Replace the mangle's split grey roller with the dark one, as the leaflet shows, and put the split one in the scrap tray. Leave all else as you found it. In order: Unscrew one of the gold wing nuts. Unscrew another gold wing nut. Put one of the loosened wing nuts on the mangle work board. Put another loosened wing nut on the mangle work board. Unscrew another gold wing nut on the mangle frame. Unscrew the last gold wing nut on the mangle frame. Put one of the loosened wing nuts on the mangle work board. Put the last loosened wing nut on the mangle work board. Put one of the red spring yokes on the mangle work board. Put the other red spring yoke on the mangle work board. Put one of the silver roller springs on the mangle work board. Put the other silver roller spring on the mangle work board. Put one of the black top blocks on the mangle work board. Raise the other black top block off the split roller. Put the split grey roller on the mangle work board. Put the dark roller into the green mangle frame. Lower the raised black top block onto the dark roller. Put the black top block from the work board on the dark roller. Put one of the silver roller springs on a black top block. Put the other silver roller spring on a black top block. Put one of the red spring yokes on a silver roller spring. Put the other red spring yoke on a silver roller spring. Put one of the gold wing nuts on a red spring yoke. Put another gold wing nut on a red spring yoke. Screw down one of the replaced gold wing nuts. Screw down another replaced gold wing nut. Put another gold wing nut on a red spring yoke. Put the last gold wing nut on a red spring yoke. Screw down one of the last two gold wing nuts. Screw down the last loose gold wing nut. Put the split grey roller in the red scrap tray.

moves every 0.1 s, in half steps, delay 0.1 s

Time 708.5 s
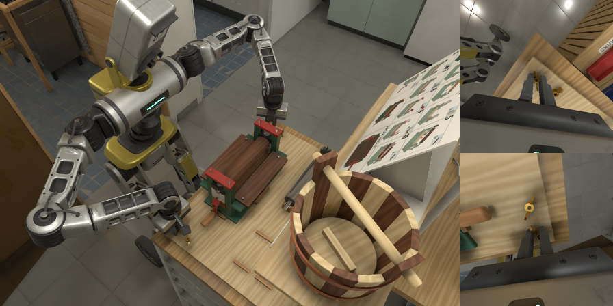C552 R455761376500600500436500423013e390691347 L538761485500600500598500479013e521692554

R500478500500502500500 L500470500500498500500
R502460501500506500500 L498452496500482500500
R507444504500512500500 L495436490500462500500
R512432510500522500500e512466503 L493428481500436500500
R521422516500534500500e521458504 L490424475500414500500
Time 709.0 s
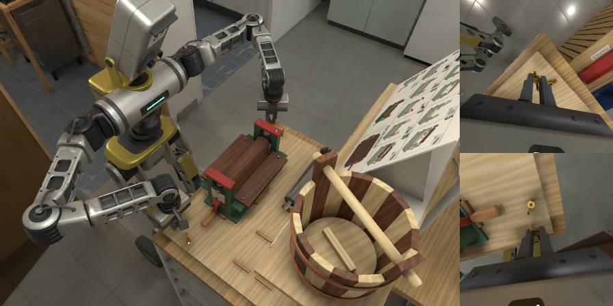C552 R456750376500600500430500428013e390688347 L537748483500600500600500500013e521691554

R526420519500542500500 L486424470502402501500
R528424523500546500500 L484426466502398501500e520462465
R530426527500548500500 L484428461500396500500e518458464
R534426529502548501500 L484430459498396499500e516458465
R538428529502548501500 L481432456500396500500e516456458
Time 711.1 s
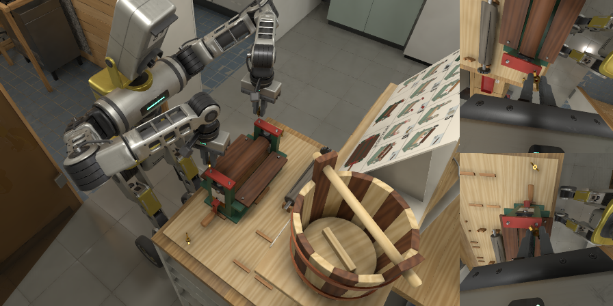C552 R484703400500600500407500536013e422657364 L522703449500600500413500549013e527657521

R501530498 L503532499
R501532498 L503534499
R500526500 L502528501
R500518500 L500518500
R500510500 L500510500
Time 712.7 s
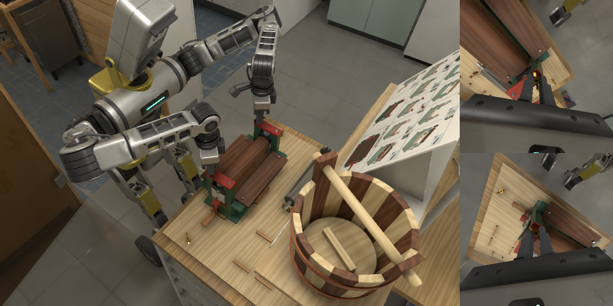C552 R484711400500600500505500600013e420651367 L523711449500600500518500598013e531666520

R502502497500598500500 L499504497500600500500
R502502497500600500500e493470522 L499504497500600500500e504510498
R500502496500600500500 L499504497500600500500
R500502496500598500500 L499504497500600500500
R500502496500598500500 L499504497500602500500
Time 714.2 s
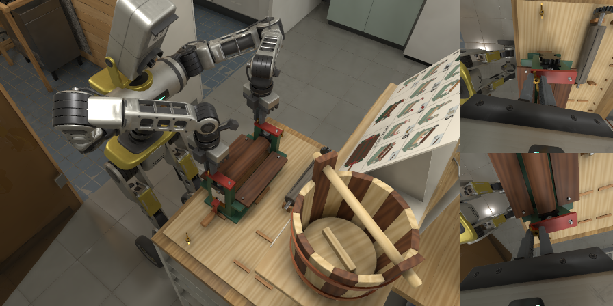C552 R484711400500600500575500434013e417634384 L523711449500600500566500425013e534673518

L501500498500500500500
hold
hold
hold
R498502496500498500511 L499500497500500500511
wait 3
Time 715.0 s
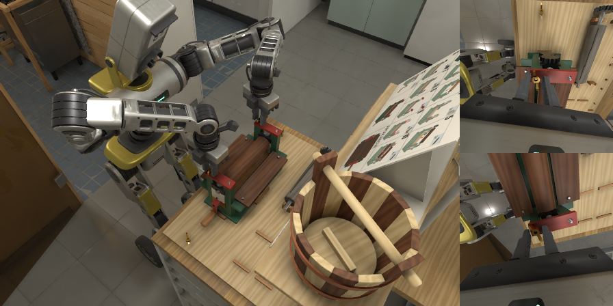C552 R484711399500600501575500434024e417634384 L522711449500600500566500425024e534673518

R501498503
R502492501 L499494502
R502484501 L499486502
R501478503 L500478500
R499476502500500500476 L497476501499500502476
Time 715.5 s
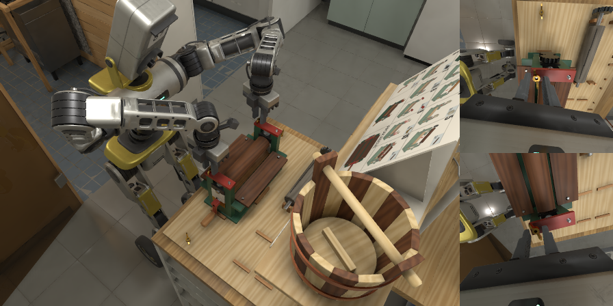C552 R484708399500600500576500435024e416633384 L522708449500600500566500425024e534672517

R481484504500492500500 L480486509499492502500
R459496512500480500500e468498484 L462496518500480500500
R466510512500474500500e477512469 L469508515500474500500
R487518506500472500500e500518471 L488518507500472500500
R516518513500472500500e523514491 L517518511502472501500
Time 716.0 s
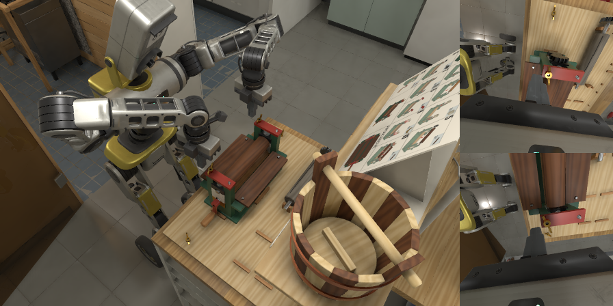C552 R478708401500600500586500449000e412635379 L516708452500600499578500438000e533671520

R536508528500472500500e541510510 L540508523502474501500
R547502519499474502500e548516510 L549502513500474500500
R551500495500474500500 L549500487500474500500
R541500467501472498500 L536502459501472498500
R522502448500472500500 L516502446500472500500
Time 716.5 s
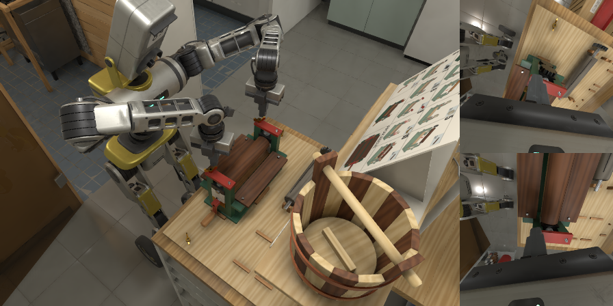C552 R489709402500600500596500474000e422640379 L527709451500600500592501460000e534673520

R492502447500474500500 L484500451498474499500
R464500456498474499500 L458500461498474499500
R449500484498474499500 L447500490501474498500e496482488
R446500513500474500500 L449500520500474500500e493484515
R461500539500472500500 L467498543499472502500
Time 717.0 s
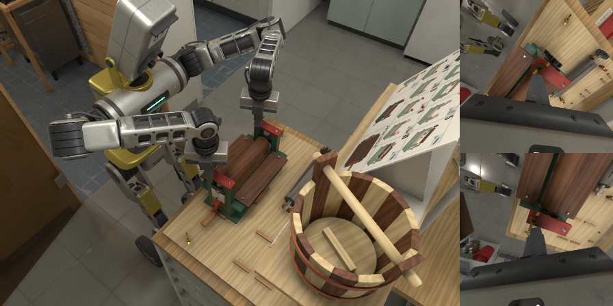C552 R483709394500600500600500496000e416642373 L520709444500600500598500482000e534670513

R484500554500472500500 L493500555500472500500
R517500551499474502500 L523502548500474500500
R539500539499474502500 L545500534500474500500
R551500509500472500500 L553500503502472501500
R554500483503472499500 L550502475502472501500
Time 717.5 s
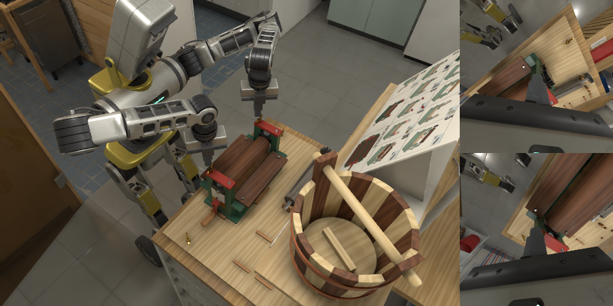C552 R484709405500600499597501523000e418641375 L523709455500600500600500508000e532671524

R536502459503474499500 L528502454500474500500
R509502446500474500500 L501500443499474497500
R479502448498474499500 L473500454499472497500
R455500466498474499500 L452500474500472500500
R446500496500472500500e455496481 L446500503500474500500
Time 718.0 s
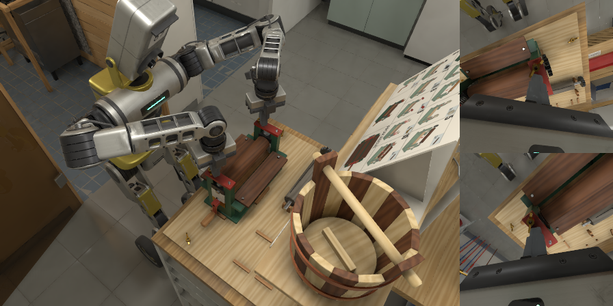C552 R485709394500600500587500549000e418647369 L523709443500600500593500537000e533668513

R450500522500472500500 L453500529500474500500
R472500544500474500500 L478500548499474502500
R497500556500474500500 L505500555499474502500
R526500548500472500500 L531500544500472500500e492506545
R546500528499472502500 L551502521502472501500
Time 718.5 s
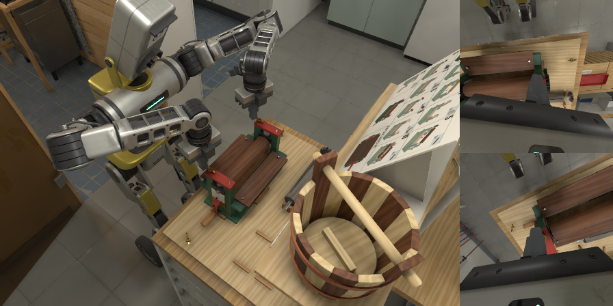C552 R480709402500600500573500568000e415646369 L518709453500600499582500557000e532669521

R554500501500474500500 L553502492502472501500
R548502474502474501500 L543502466500474500500
R524502451503474499500 L518500450499474497500
R499502442501474498500 L491500444501472498500
R469500456498472499500 L463500462500472500500
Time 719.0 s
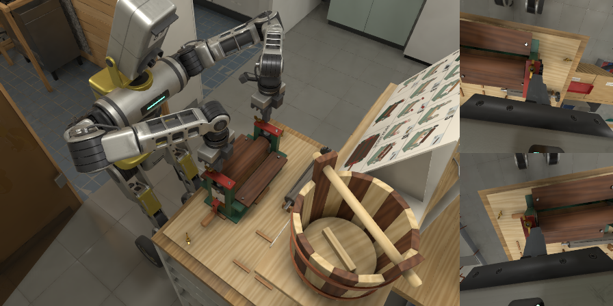C552 R490710398500600501553500585000e424650370 L528710447500600500564500577000e532668519

R449500476498472499500 L447500482498474499500
R448500507500474500500 L449500512498474499500
R457500534500474500500 L461498539500474500500
R482500550499472502500 L488500552500474500500e492500549
R510500554499472502500e529490521 L518500552500472500500
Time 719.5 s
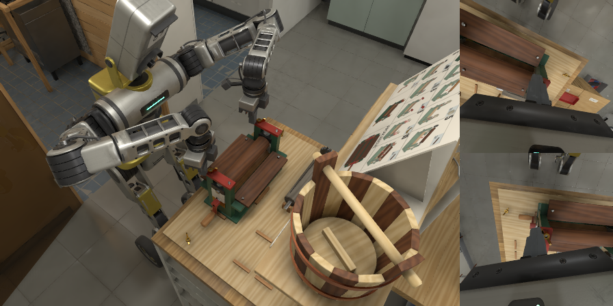C552 R479710398501600500529500596000e415651364 L517710448501600500543500590000e532665517

R534500543502474501500e541496524 L541502536501472503500
R550498523500474500500 L552500515502474501500
R540490504500474500500 L540490500500474500500
R518480498501474498500 L519480496500472500500
R493480481500472500500 L492480483501472498500
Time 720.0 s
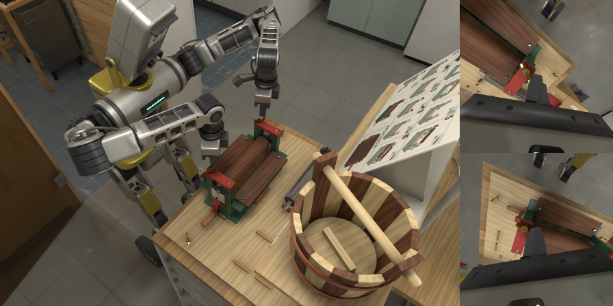C552 R487708405500600500504500600000e425651369 L526708454500600499518501598000e531667525

R480488461500474500534 L472486465501474498534
R484496466502482501500 L477494469500484500500
R494500487 L492500487500494500500
hold
R499500502 L502500501
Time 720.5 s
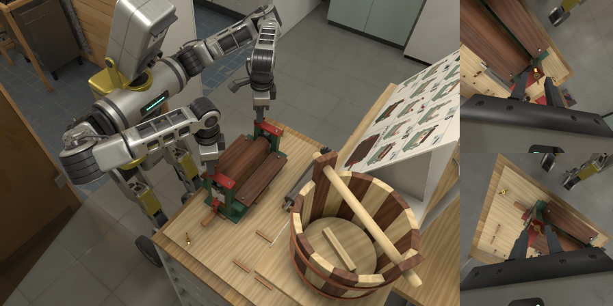C552 R485706399500600500487500599034e421653366 L522706449500600500502500600034e530663519

hold
hold
hold
R500512500498496499500 L499514502
R500524500498492499500 L499526502500502500500
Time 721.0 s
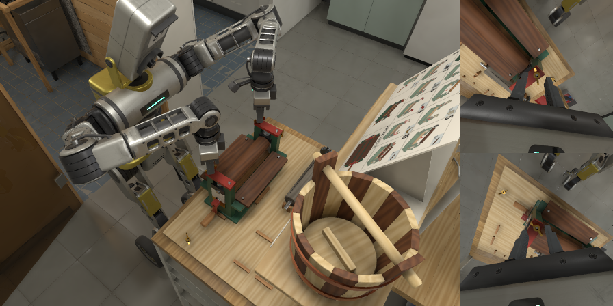C552 R484706399500600500487500599034e421653366 L522706449500600500502500600034e530663519

R502528501 L502528501
R502524501 L502524501
R499514502 L500514500
hold
hold
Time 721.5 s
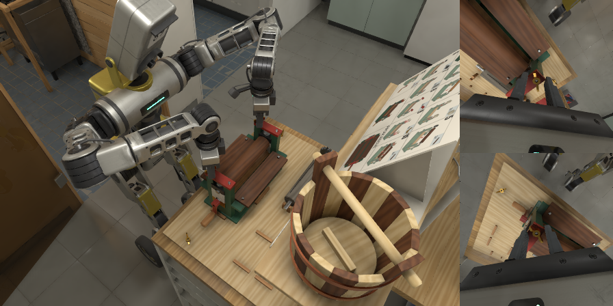C552 R484712400500600499484501599034e421655364 L522712449500600500503500600034e531666520

R500500500503500499466 L500500500500500500466
hold
R500500500500500500500
hold
R500500500500506500500 L500500500500508500500
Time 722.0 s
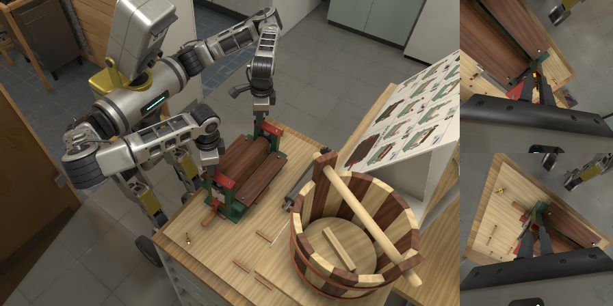C552 R484712400500600500484500599013e421655364 L522712449500600500503500600013e531666520

R500500500500540500500 L500500500500540500500e500500500
R500500500500578500500 L500500500500574500500
R500500500500592500500e494472517 L500500500500590500500
R500500500500594500500 L500500500500594500500
R501500498500596500500 L500500500500594500500
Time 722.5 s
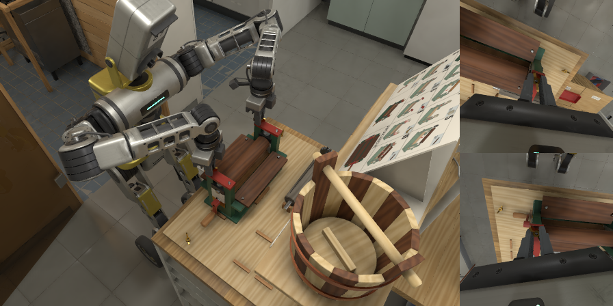C552 R484712400500600500540500592013e420652366 L522712449500600500556500583013e532667520

R501500498500596500500 L498500499502594501500
R501500498500596500500 L498500499502594501500e503506495
R499500497500596500500 L498500499500594500500
R499500497500596500500e494470527 L498500499500596500500
R499500497500596500500 L498500499500596500500
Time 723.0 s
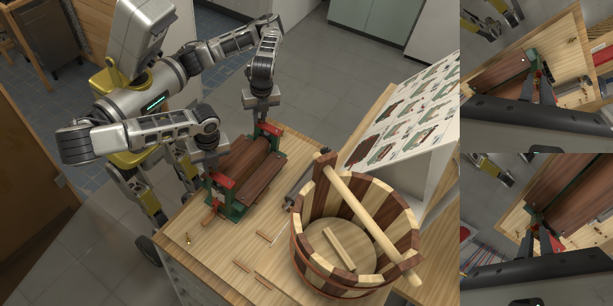C552 R484712400500600500599500515013e418643373 L523712449500600500600500498013e533671519

R498500499500596500500 L498500499502594501500
R498500499499596502500 L498500499502594501500e503506499
R498500499499596502500 L498500499499594502500
R498500499500592500500 L498500499499590502500
R498500499500566500500 L498500499500566500500
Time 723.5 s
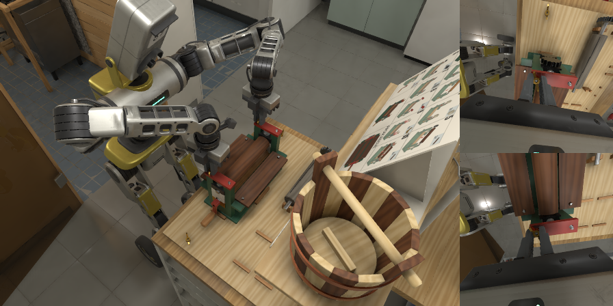C552 R484712400500600500579500438013e418638379 L523712449500600500569500427013e534673518

R498500499500538500500 L498500499500538500500
R498500499500520500500 L498500499500518500500
hold
hold
R498500499500502500521 L498500499500504500521
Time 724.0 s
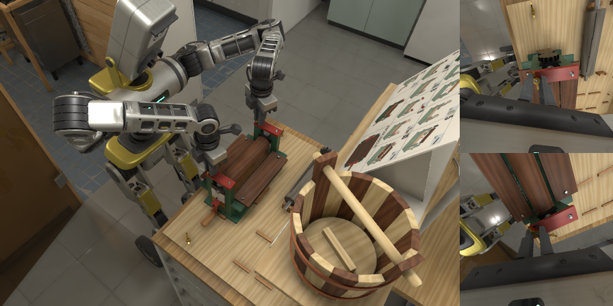C552 R484712400500600500561500421013e417635382 L523712449500600500550500413013e535675518

hold
hold
hold
hold
hold
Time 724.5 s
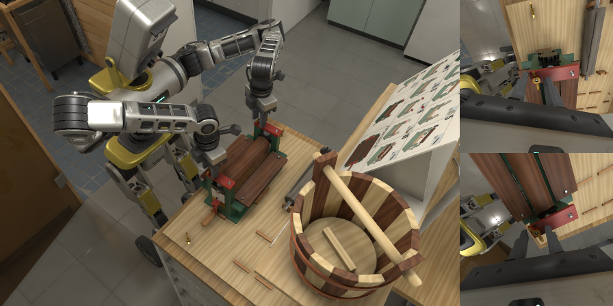C552 R484712399500600500560500420034e417635382 L522712449500600500548500413034e535675518

R502498501 L502496501
R500490500 L502482501
R500478500 L500466500500498500500
R500462500 L502450504500490500500e491470499
R498452496 L510448511500478500500e485460512
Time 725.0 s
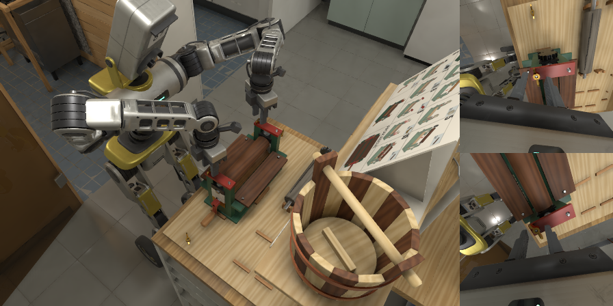C552 R484708399500600500560500420034e417635383 L522707449500600500550500413034e534673517

R486466481499494502500 L524482525500452500500e488480530
R476492463499488502500 L537522538500424500500e494510546
R473524454502482501500 L541546543500408500500e495524552
R469546452502476501500 L538554541500400500500e493526551
R469556452500474500500 L535554537500396500500e493526543
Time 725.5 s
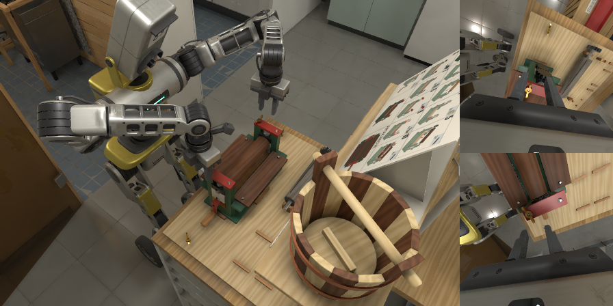C552 R479706391500600500568501427034e411635379 L531709458500600500591500459034e532671526

R472560455500472500500e479534455 L532556535500396500500e494526539
R472562458500470500500e479550444 L532558535500396500500e493526536
R474562459500470500500e479562436 L532560532500396500500e493526533
R476564460498470499500e480568439 L530562531500396500500e490526530
R477566461498470499500e481564452 L528562530500394500500
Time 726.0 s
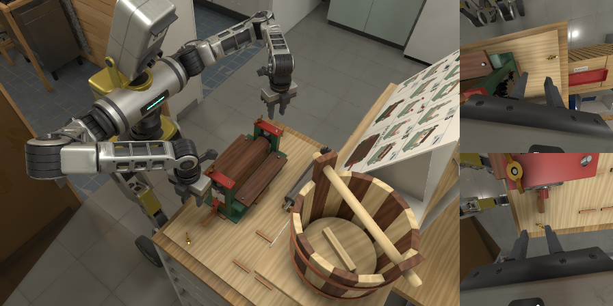C552 R471725378500600500587500452034e403651361 L540727468499600500578501563034e529680539

R478568464500470500500e483564460 L525564528501394498500
R480568468499470502500e486558467 L524566525501396498500
R482570472499470502500 L522566521500396500500
R485570476500472500500e491548477 L519566519500396500500
R488566482500476500500e494550480 L514562516500402500500
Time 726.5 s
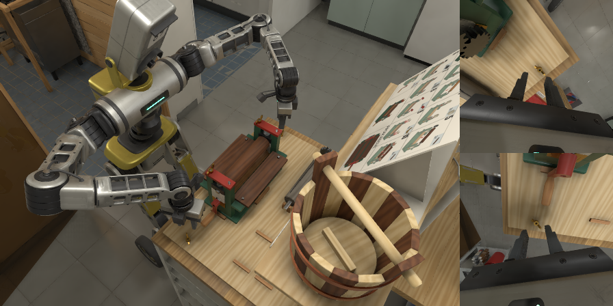C552 R466743370499600500597501476034e400664353 L546743474500600500498500600034e527685544

R493558488500480500500 L508554510500414500500
R497540493498488499500 L504540505500440500500
R499524497498494499500 L502526501501464498500
R500512500 L500512500501484498500
hold
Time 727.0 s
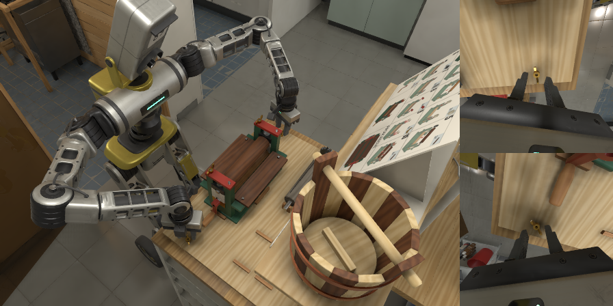C552 R464754368500600499599500489034e400672350 L548755476500600500442500581034e527689545

hold
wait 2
R500512500500502500500 L500512500
R500526500e502522494 L500524500
R500530500e498528492 L499528502499498502500
R500526500e502524494 L500524500
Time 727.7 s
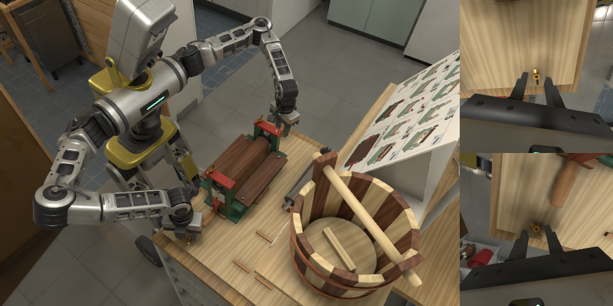C552 R464757368500600499599500488034e400675350 L548757476500600500442500581034e528689544

R500514500 L499514502500500500500
R500504500
L500500500
R500500500501500498466 L500500500500500500466
R500500500
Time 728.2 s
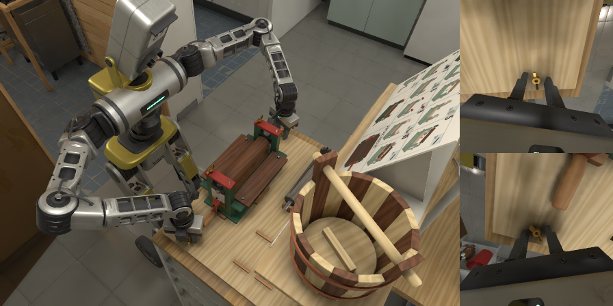C552 R464761368500600499599500488034e401678349 L548761477500600500442500581034e528690544

hold
hold
hold
hold
R500486500 L500490500
R502470501500496500500 L501476498
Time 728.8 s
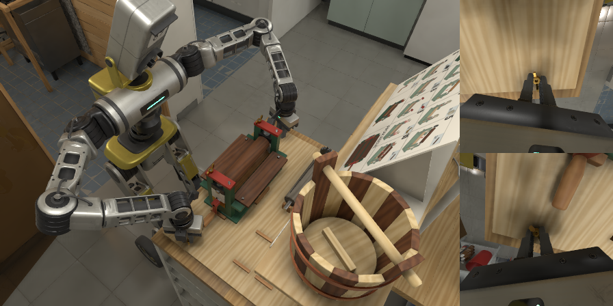C552 R464761368500600500599500488013e400678349 L548761477500600500442500581013e528690544

R505452503500478500500 L500458496500498500500
R508438505499456502500 L497444493500496500500
R517428511499432502500 L494430484500492500500
R524424515500412500500 L492422476500488500500
R527426517502400501500e518472512 L490420467500484500500
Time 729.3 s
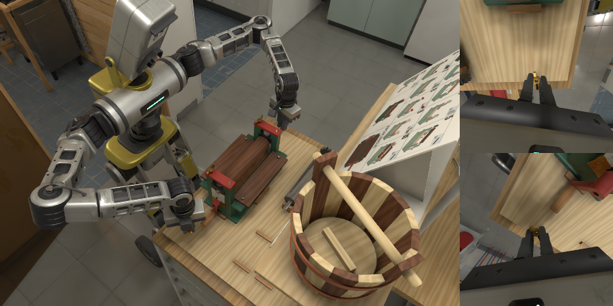C552 R467745370500600500596500529013e400673350 L547746474500600500438500578013e528687544

R533426519500396500500 L487422461500482500500
R535428523500396500500 L487424458500484500500
R537430524500396500500 L486426455500484500500e512460455
R540432526500396500500 L484430454500482500500e509458456
R542434527500396500500 L484432451500482500500e508460451
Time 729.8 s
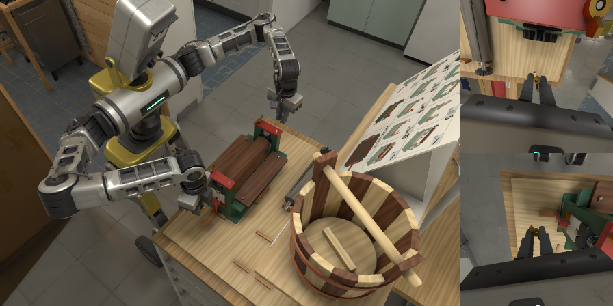C552 R478722376500600500519500598013e409666354 L543722461500600500425500566013e531677532

R544436528500398500500 L482432448500484500500e506460447
R546438528500398500500 L481434445500484500500
R547440530500396500500 L482438443500482500500
R550444533500398500500 L481444440500484500500
R550454530498408499500 L482456443500488500500
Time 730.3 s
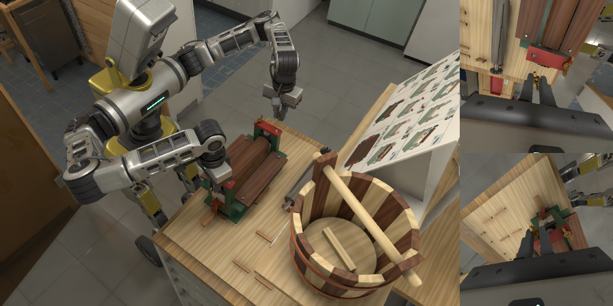C552 R491705385500600500429499570013e424663361 L538704446500600500415500553013e532666516

R545470527498422499500 L483470449499490502500
R529492518500450500500e527496520 L489494469499494502500
R513510509501476498500 L496512488
R505512503501490498500 L499512497
hold
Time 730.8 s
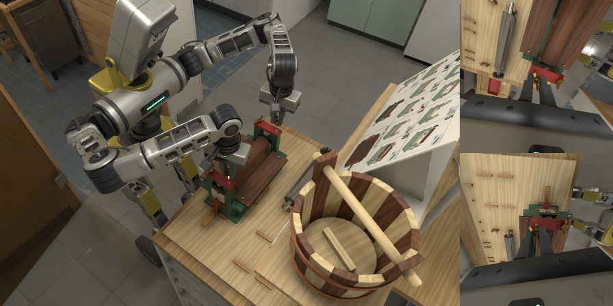C552 R498703389500600500406500535013e431662366 L535702438500600500413500549013e532663509

L500502500
hold
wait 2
R500510500 L502510501
R500522500 L503522502500498500500
R502530501 L504532500
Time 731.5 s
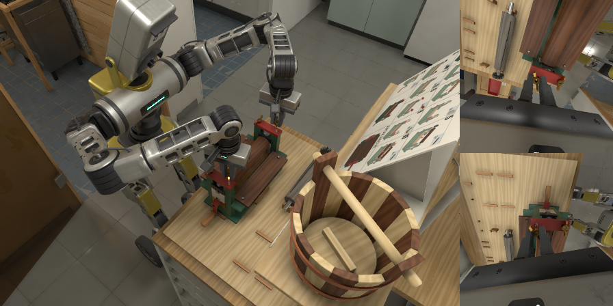C552 R498705389500600500406500535013e431664365 L535704438500600500413500549013e532665509

R502530501 L504534500
R500526500 L502526501
R500518500 L500518500
R498508499 L500508500
R500502500 L500504500
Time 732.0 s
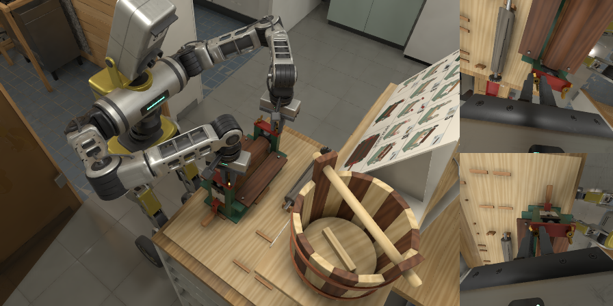C552 R498711389500600500406500535013e431666364 L536711439500600500412500548013e533667510

hold
hold
R500502500500542500500 L500504500500542500500
R500502500500584500500 L500504500500584500500e502506501
R500502500500598500500 L500504500500598500500
R500502500500598500500 L500504500500600500500
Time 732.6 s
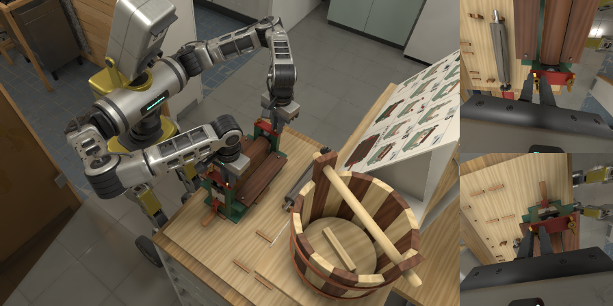C552 R498711389500600500428500569013e431665364 L536711439500600500438500578013e533668510

R500502500500598500500e496480507 L500504500500600500500
R500502500500598500500 L500504500500600500500
R500502500500600500500 L500504500500600500500
R501502498500600500500 L501504498500600500500
R501502498500598500500 L501504498500600500500
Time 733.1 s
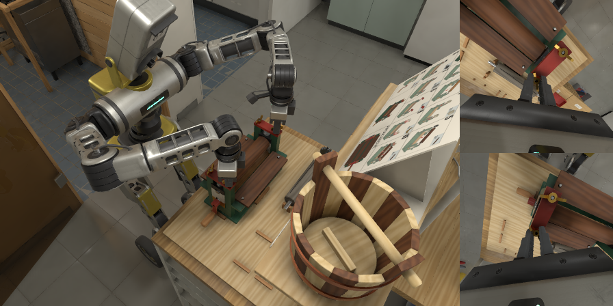C552 R498711389500600500514500599013e430661366 L536711439500600500527500596013e534671509

R501502498500598500500e495480511 L501504498500602500500e503506499
R498502499500598500500 L501504498500602500500
R498502499500600500500 L501504498500600500500
R498502499502600501500 L501504498500600500500
R498502499502598501500 L499504497500600500500
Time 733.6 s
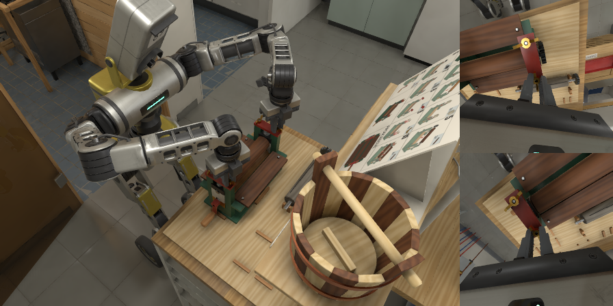C552 R498711389500600500588500547013e429656368 L536711439500600500594500534013e535673509

R498502499500598500500 L499504497500600500500
R498502499500598500500e495474518 L499504497500600500500
R498502499500598500500 L499504497502600501500e501504498
R498502499500594500500 L499504497502596501500e498494499
R498502499500568500500 L499504497500570500500e497488505
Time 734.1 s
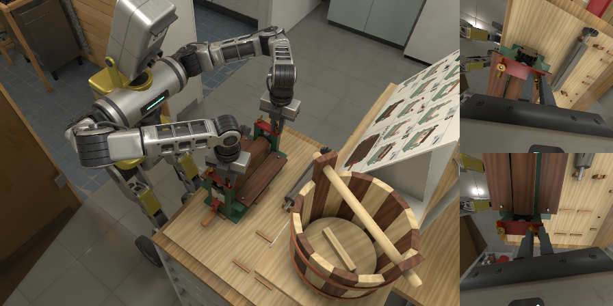C552 R498711389501600500590499457013e428650372 L536711439500600500584500445013e536676508

R498502499500538500500 L499504497500540500500
R498502499501516503500 L499504497500518500500
hold
R498502499500500500500
hold
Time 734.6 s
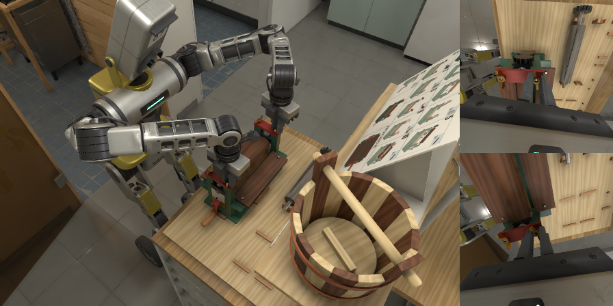C552 R498711389500600500576500434013e427647374 L536711439500600500566500425013e535674508

hold
R500500500500500500500 L500500500
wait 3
R500500500500500500511 L501500498500500500511
hold
hold
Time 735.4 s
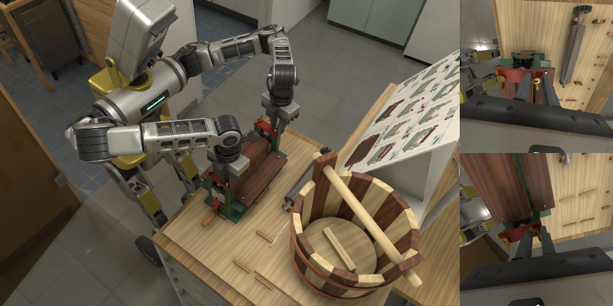C552 R498711389500600500575500434024e427647374 L536711439500600500566500425024e535674508

hold
hold
R500492500500498500500 L498494499
R498484499 L497484501
R498478499 L497478501
R499476502500498500476 L497476501500500500476e495482497
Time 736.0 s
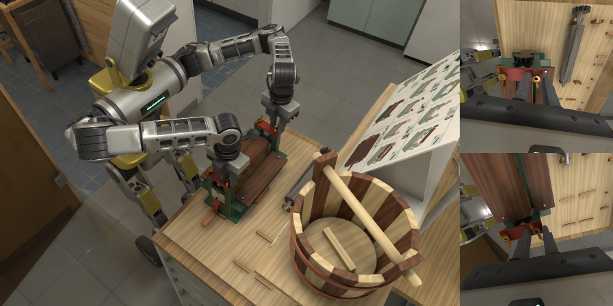C552 R498709389500600500576500435024e427647375 L536709439500600500566500425024e535674508

R481484507500490500500 L481484507500492500500e495482508
R459496512500480500500 L463496517500480500500
R465508510500474500500 L468510517500474500500
R488520507499472502500 L488518507500472500500
R517518514499472502500 L518518512501472503500
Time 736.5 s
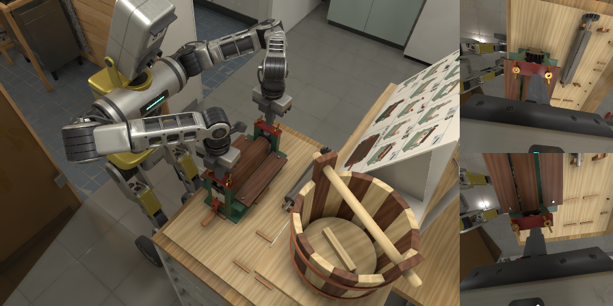C552 R491707391501600500585499448000e422645373 L530707441501600500577500436000e534671511

R535508527502474501500 L540508523499472502500
R546500518500474500500 L549500513500472500500
R551500495500474500500 L549500487500474500500
R542502468501474498500 L536502459501474498500
R524502449501472498500 L516502446501474498500
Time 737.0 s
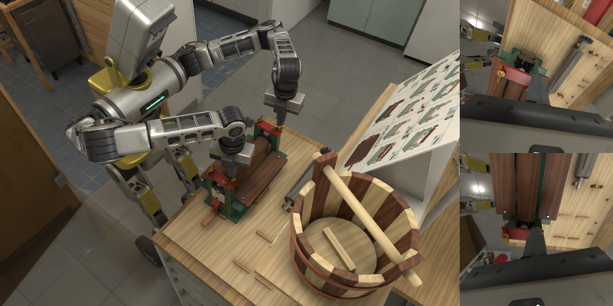C552 R503709392500600500596500474000e433651375 L541709440500600500592501460000e535672510

R492500447500472500500 L482500450500474500500
R463500454498474499500 L457500463498472499500
R450502482498474499500 L447500490498472499500e496486500
R447500511500474500500 L448500518500474500500
R460500536499472502500 L466500542500474500500
